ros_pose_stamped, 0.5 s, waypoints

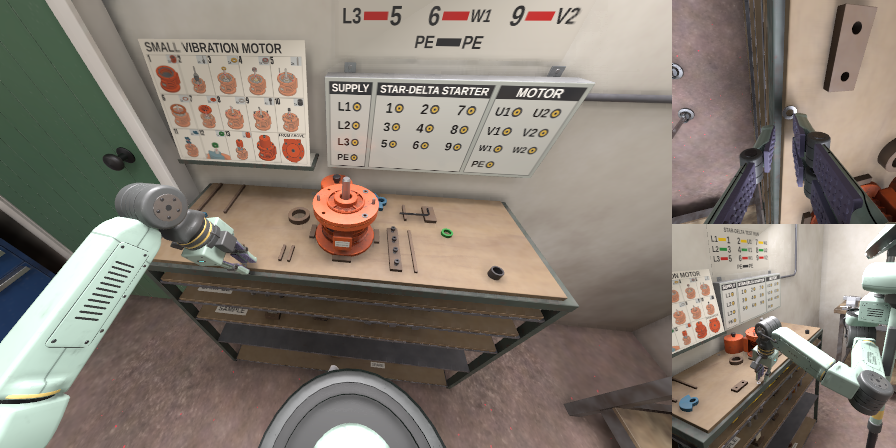R 534 288 44, 28 -19 -94, 96 7 27, 18. Base. Head 9 43. Camera 238 13 493, 72 11 -68, 15 -99 0
pose: {position: {x: 0.5343, y: 0.2884, z: 0.0438}, orientation: {x: 0.681, y: 0.712, z: 0.026, w: 0.170}}
gripper: {position: 0.0177}
base: {forward: 0.0000, left: 0.0000, turn_left: 0.000}
head: {pan: 0.153, tilt: 0.754}

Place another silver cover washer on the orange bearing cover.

pose: {position: {x: 0.5349, y: 0.2963, z: 0.0429}, orientation: {x: 0.681, y: 0.710, z: 0.100, w: 0.146}}
